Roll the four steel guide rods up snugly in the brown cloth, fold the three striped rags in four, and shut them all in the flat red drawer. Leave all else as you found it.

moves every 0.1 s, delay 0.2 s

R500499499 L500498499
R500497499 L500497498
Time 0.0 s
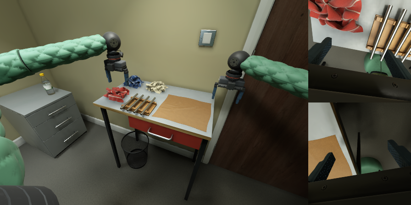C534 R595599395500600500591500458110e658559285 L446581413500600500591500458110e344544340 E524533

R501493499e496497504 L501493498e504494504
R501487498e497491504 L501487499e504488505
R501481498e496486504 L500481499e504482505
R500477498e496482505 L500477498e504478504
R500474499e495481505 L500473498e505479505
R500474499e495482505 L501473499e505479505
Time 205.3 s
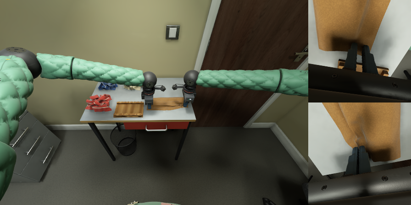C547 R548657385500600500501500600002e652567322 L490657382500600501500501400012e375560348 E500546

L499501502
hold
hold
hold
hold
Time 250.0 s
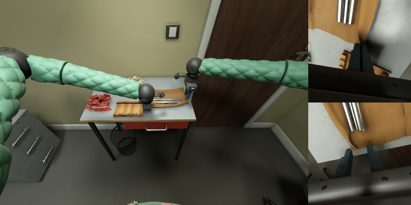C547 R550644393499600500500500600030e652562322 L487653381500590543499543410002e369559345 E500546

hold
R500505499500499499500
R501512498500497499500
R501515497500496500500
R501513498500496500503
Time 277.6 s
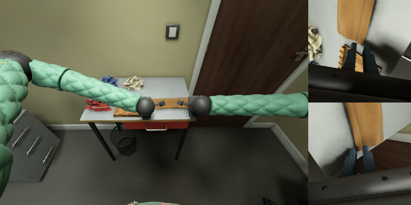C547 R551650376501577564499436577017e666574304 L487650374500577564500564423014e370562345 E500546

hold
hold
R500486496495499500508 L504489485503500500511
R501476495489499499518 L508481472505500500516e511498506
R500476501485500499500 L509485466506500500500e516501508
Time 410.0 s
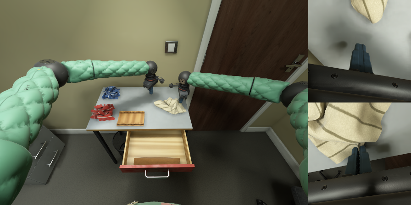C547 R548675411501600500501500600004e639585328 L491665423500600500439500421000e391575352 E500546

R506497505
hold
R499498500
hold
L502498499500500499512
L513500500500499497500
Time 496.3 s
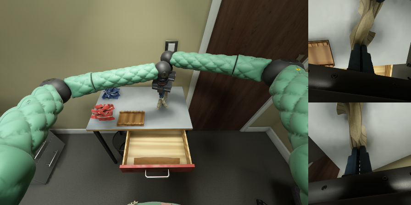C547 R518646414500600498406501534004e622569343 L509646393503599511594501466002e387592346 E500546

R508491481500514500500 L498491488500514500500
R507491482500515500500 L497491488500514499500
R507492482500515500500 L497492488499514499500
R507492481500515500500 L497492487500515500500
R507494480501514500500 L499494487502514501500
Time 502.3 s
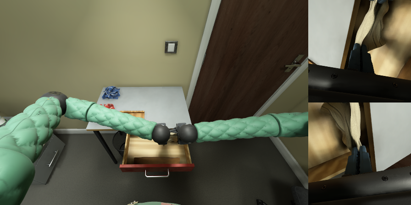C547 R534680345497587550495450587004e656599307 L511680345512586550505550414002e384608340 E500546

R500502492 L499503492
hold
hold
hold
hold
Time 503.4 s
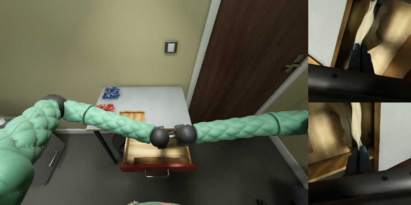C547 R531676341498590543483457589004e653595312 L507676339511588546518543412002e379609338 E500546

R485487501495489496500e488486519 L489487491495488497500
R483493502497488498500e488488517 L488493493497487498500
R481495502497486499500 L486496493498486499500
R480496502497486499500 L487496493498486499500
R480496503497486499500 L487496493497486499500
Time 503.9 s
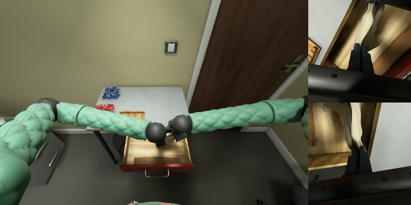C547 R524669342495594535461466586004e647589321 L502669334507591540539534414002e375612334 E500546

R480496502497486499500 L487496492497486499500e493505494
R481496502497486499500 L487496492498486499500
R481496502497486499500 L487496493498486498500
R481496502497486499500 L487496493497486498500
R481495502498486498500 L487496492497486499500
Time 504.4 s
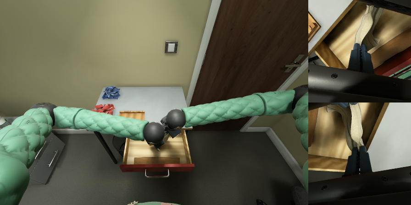C547 R514668344489596527440472574004e640585328 L496667331499593536560529426002e372616330 E500546

R481495502498486498500 L487496492497486499500
R481496503498486499500 L487497493498486499500
R481498502499486500500 L489498495499486500500
R482500501500487501500 L491499496501487502500e501505498
R482500501501487502500 L492501497501487502500e502503500
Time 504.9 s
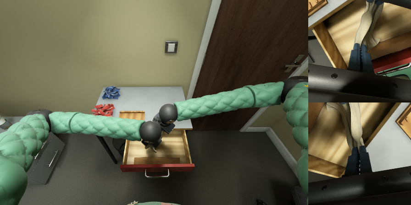C547 R504666346485597520421476557004e633581336 L489666328493595531579524443002e369620325 E500546

R482500501501487502500 L492501498502487502500e502496504
R482500501501487502500 L492500498502487502500e502488509
R482500501501487502500 L492500497501488502500e502484511
R482501500502488502500 L492500497501488502500e502483512
R481500500502488502500 L491501497501487502500e502483512
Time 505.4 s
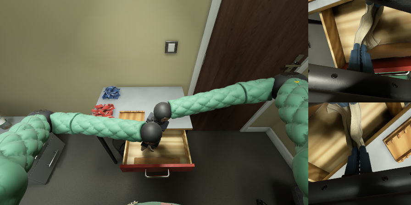C547 R494667347478596517411473536004e626580340 L485667327482594530589528464002e371618327 E500546

R482500501501487502500 L491500498501487502500e502483511
R483500501501487502500 L492500497501487502500e502484511
R482500500501487502500 L492500497501487501500e503483510
R482501500502487502500 L492501497501487502500e503483511
R482500501502487502500 L492500497501487502500e503483510
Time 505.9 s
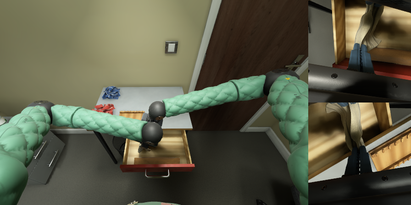C547 R484668348471595513406469513004e619579344 L480668326473592527594532487002e373609333 E500546

R483501500501488502500 L492501497501488502500e504482510
R488507501501492504500 L494506498501492503500e507481512
R495513501500497505500 L497513500500497505500e513482515
R498516501500500506500 L498516501500499506500e517482516
R500516501500501506500 L499515501500500506500e518482516
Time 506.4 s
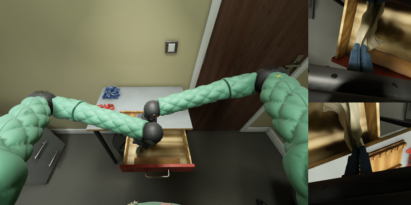C547 R476671348464593508407464495004e616581345 L476671325464590523593536505002e378600340 E500546

R506514501 L505513501e521484515
R511513500 L511512500e520494511
R514512500501500501500 L514512500e517504506
R515512500 L515512500
R518508500 L519508500
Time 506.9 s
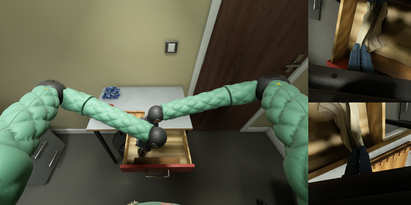C547 R479679349458591508409459495004e620587341 L478679326458588523590542505002e387595346 E500546

R521505500e514494493 L522505499e526499510
R523503499e515493493 L524504498e533489514
R523503499e516495491 L523503499e530492511
R523504499e516497490 L523503499e524502506
R523504499e516496490 L523503499e521507503
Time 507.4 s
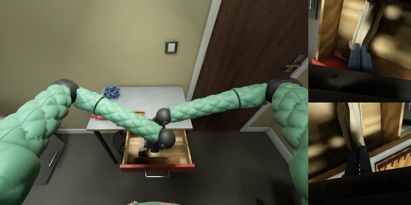C547 R489683349458590509409458495004e629585336 L489683326458588523590542505002e402595351 E500546

R527504499500500498500e517494490 L527504499500500498500e523509502
R531504499500500496500 L531504499500500497500e525510502
R534504499500500496500 L534505498500500496500e526511501
R531504499500500497500 L531504498500500496500e523510500
R520502499500500498500 L519502499
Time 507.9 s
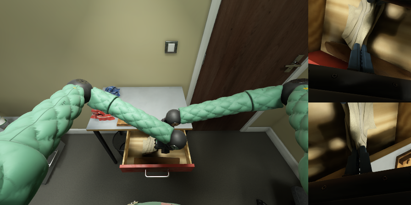C547 R504686349461592509408461495004e640582329 L504686326460589522591540505002e415599353 E500546

L506500499
hold
hold
hold
L500499499
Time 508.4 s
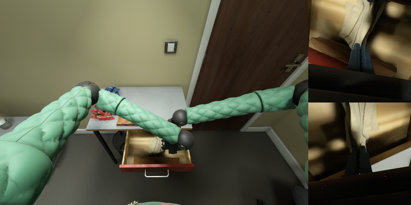C547 R511687349463592509407463495004e643580327 L511687326463590522593537505002e418601353 E500546

R500499499
L500499499
hold
hold
R506503499500500499500 L506503499
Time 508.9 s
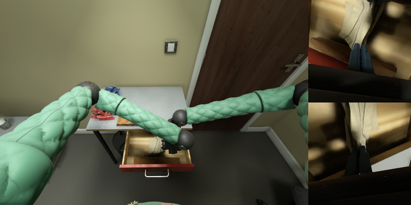C547 R511687349463592509407463495004e643580327 L511687326462590522593537505002e418601353 E500546

R513506499500499498500 L514507499500500499500
R517508499 L517508499500500498500
R517508500501500498500 L516507499
R517508500 L516507499500500498500
R515507499500500498500 L516507499500500497500e513506498
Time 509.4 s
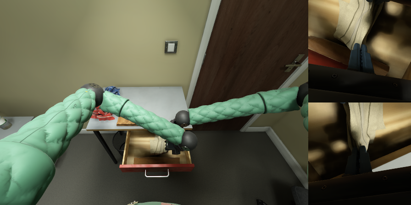C547 R518691350465593509406465495004e646580324 L518691326464591522593536505002e424605352 E500546

R516509499500500497500 L517509499500499497500e513506498
R518510499500500496500 L518510498500500496500
R520512499500500496500 L519511498500500496500
R519511500500500496500 L518511499501500496500
R517509500500500496500 L517509499501500496500
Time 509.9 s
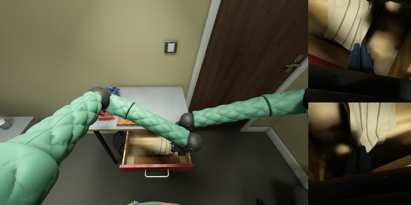C547 R528697350470595508405470495004e649580321 L527697326469592522595531505002e430609350 E500546

R517508499500500495500 L517508499500500495500
R516507499501500495500 L517507499500500495500e509507497
R515506500501500495500 L516507499500500495500e508505498
R510504500 L510503499
hold
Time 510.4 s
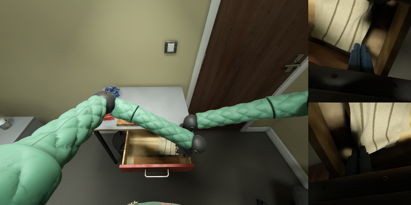C547 R537702350477597509403478495004e651580319 L537702326476594522597524505002e435613349 E500546

L499498499500500499500
hold
R499498499500500499504 L499499499500500499510
R499498499500500497500 L499499498500500498506
R499499499500500496507 L499498498500500496509
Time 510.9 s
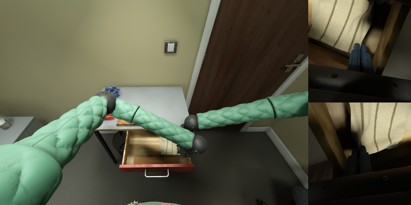C547 R538702350478597508402479495004e651579319 L537702326478595522597522505002e435613349 E500546

R498499499500500495500 L499498499500500494497
R498499499500500494505 L498499499500500494508
R498498499500500494500 L497499499500499494500
R498498499500500494500 L498498499500500494500
R499497499500500495500 L499497499500500495500
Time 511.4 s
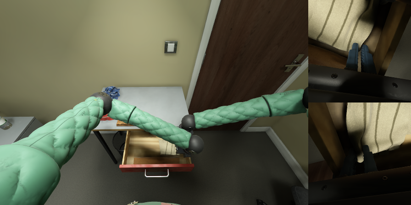C547 R537702350487599508401487495016e647579323 L537702326486597522599513505014e429614348 E500546

R499496499500500496500 L499496499500500496500
R499495499500500497500 L499496499500500496500
R498494499500500496503 L499494499500500496500
R498490498500500496500 L498490499500500497500
R498485498501500496500 L498485500500500497500e492493503
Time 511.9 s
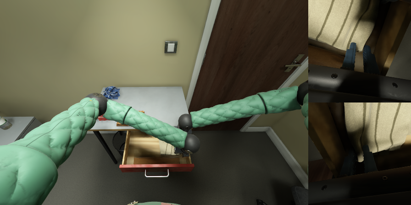C547 R537700350495600508400495495016e644578326 L537701326494597522600505505016e423615347 E500546

R498483499501500497500 L498483499500500496500e492491503
R497481500500500497500 L498481499500500496500
R495475499 L495475499
R493468498e498481505 L493468498
R493464498500500499500e500479504 L493464498
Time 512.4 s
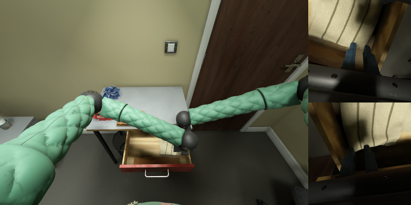C547 R536691350500600508400500495019e643573328 L536691326500598522600499505016e419611349 E500546

R492463497e498481504 L492464498
R492464497 L492464498
R492467498 L493467498e494482506
R495479498 L495479498
L498491499
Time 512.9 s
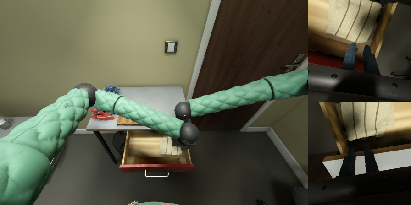C547 R532673349500600509400501495019e644562329 L532673325500598522600499505016e415601352 E500546

hold
hold
R495491503502504501497 L482491503502506502500
R491483505503509501495 L465483506504511503497
R488478506504512501500 L458479507504513503500e462468501
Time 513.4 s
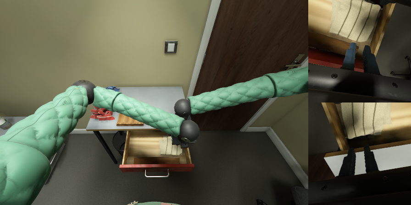C547 R531670349500600509400500497016e643561329 L529670326499597523600500502016e412598353 E500546

R489479505504512502497 L459480507504514504500e464467500
R490479506504512502500 L459479508504514504500e462465498
R489482506504511502500 L460481507504514504496e459467495
R479487505505513503500 L455486510504514506500e457469491
R469494503506515505500 L452494511504514507500e457471488
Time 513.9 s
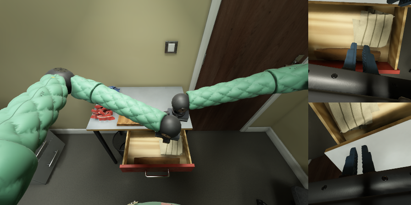C547 R526659353500599516402497519011e642559331 L508659331500595530597507477009e392580352 E500546

R464498502507516506500 L450498513505515507500e455472485
R463497503507516506503 L450497513505515507500e455473482
R464497502506515505500 L452497511504515507500e458474480
R464497502507516506495 L451497512504515508503e455474477
R465498501507516506500 L451497512504515508503e456475474
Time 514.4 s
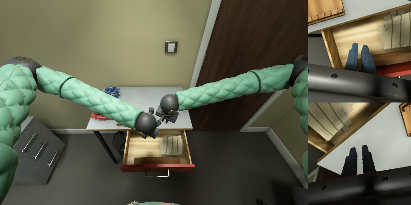C547 R509658355497596528412484545014e630566339 L483658338498592539585522452009e369565344 E500546

R465497502507516506500 L451497513505515508503e457477471
R465497502507515506500 L452497512505515507495e457480467
R465497502506515506495 L452497511504515507488e451496457
R466497502506515506500 L453497512504515507500
R466497502507516505500 L453497512505514507500e451508447
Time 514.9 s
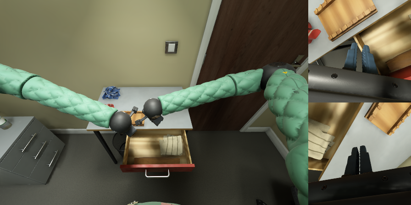C547 R490657357497592540431469565000e613576347 L457657345498589547565537433012e344556326 E500546

R467497502507516505500 L454496513505515508500e451512442
R465498502506515506500 L453498513505515508500e458511442
R461502505506513507500 L455502515505513507500e467508448
R456508508505512508500 L458508517504510507500e474510456
R453510510505511508500 L459510519504509507500e481506464
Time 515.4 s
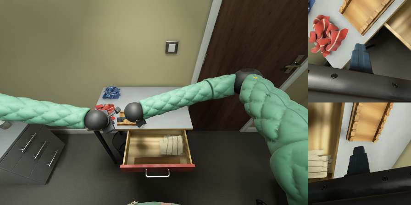C547 R472657359500586550455455577000e593587353 L432657353500584554540549423000e321559297 E500546

R453511510505510507500 L459510519504509507500
R452511509505510508500 L458510519504510507500e485506466
R451510509505511508500 L458509519504510507500
R453509509505510508500e452520496 L459509517504509507500
R453509509506510508500e452518494 L460509518504509507500
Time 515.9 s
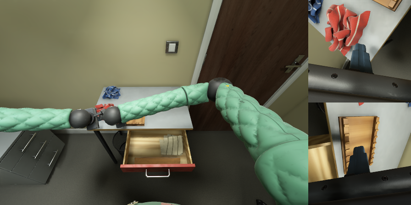C547 R446663365500582558479444580000e569600353 L410663364500581559518558421000e312562276 E500546

R453510509506511508500e450520491 L459510519504509507500
R457510508505510507500e453518490 L462508518504508506500
R473505505 L477504510503505504500
R491500501501501502500 L493500502501502502500
L502498499
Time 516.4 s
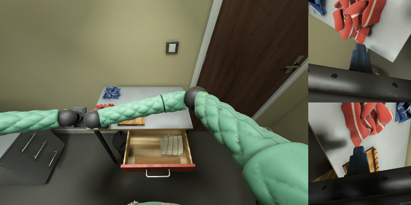C547 R424669370501577564499436577000e548608350 L391669373500577564500564423000e309561267 E500546

R503498499
hold
hold
hold
R501499499
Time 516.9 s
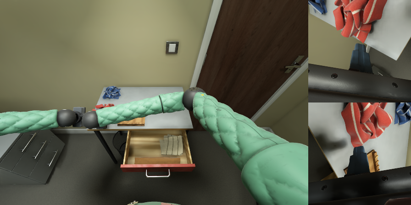C547 R423669370500577564500436577000e547608350 L390669373500577564500564423000e308561267 E500546

hold
hold
R502498499
hold
R503501502 L501501503
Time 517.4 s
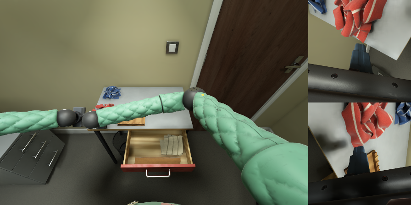C547 R424669370500577564500436577000e548608350 L391669373500577564500564423000e309561267 E500546

R505505507 L501505509
R508508511501501500500 L502508513
R509509512 L502509515
R507509511 L502508514
R503507509 L501507511
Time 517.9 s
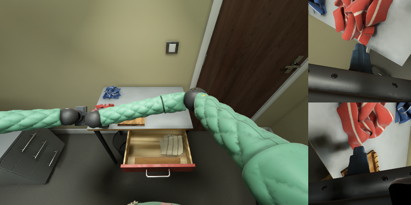C547 R426673375501576565500435576000e550609350 L391672378500577564500564423000e311562273 E500546

R500507507500500501500 L501507508
R500507507 L501507508
R500507508 L501507508
R500506509 L500507509
R500505506 L501505507
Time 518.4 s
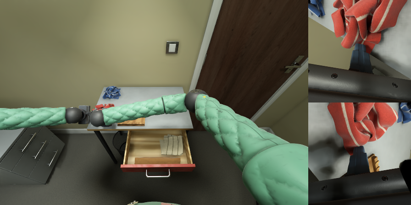C547 R427677380500576565501435576000e551611349 L391677384500577564500564423000e313564279 E500546

R501502503 L502502503
hold
R501498499 L500498498
hold
hold
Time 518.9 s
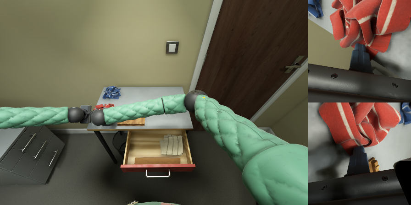C547 R426679381500576565501435576000e550612349 L391679386500577564500564423000e314565281 E500546

hold
L502498500
hold
L501497499
hold
hold
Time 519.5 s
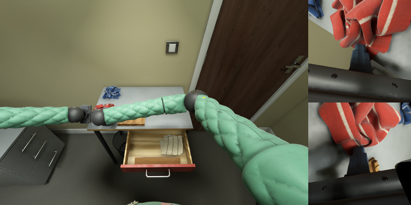C547 R426679381500576565501435576000e550612349 L391679386500577564500564423000e314565281 E500546

hold
L501499499
L501500500
R501499500
L501499500
R501499499
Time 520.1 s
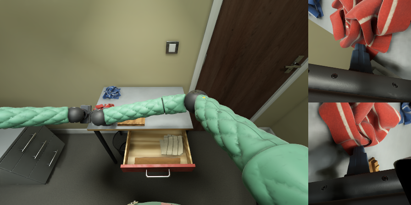C547 R426679382500576565501435576000e550612349 L391679386500577564500564423000e314565281 E500546

R501499498 L501499499
R501499494 L501500493
R501500489 L501500487
R501502488 L500500484
R501503488 L501502484
R501504488 L501505486
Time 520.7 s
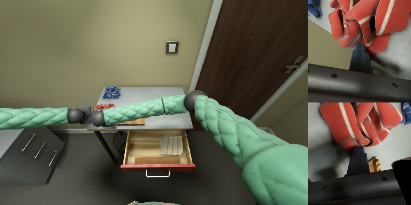C547 R426679379500576565501435576000e550613348 L391679383500576565500565424000e313565278 E500546

R501506488 L501506486
R500507487 L500508485
R500508486 L500509484
R501508487 L500510483
R501509487 L500511482
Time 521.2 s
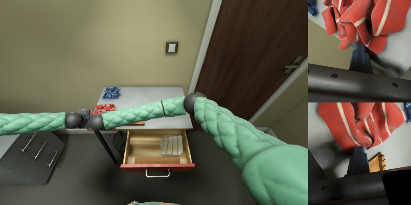C547 R426680374500575566501434575000e549615348 L391680378500575566500566425000e311567275 E500546

R501510486 L500512482
R501510485 L500513482
R502511485 L500514481
R502511485 L500514480
R502511485 L500515479
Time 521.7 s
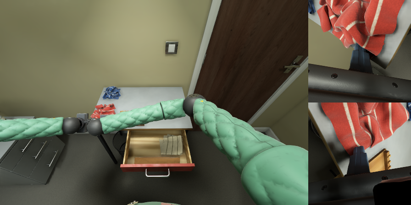C547 R425680368500575567501433575000e548617348 L391680371500574567500567426000e309568270 E500546

R502512485 L499516480
R502512489 L499516486
hold
hold
hold
